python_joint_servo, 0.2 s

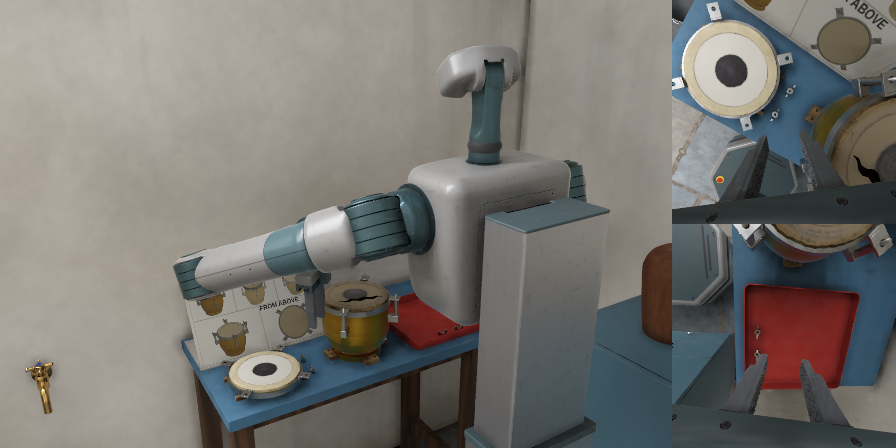R joints 74 48 -89 121 -114 92 -11, 533 -257 212, 13 -13 -98, 99 -8 14, 46. L joints 63 40 -81 118 -115 88 116, 514 152 172, 7 -5 -100, 63 -77 8, 45. Torso joints 828. Base. Camera -806 794 950, 83 -45 -33, -48 -88 -3
right.servo_j([1.293, 0.833, -1.550, 2.109, -1.988, 1.599, -0.197])
right.gripper.move(0.046)
left.servo_j([1.106, 0.691, -1.414, 2.066, -2.006, 1.540, 2.030])
left.gripper.move(0.045)
torso.move(0.828)
base.move(0.000, 0.000, 0.000)

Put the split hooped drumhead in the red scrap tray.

right.servo_j([1.286, 0.726, -1.475, 2.082, -2.008, 1.720, 0.380])
left.servo_j([1.185, 0.712, -1.435, 2.128, -1.956, 1.514, 1.685])
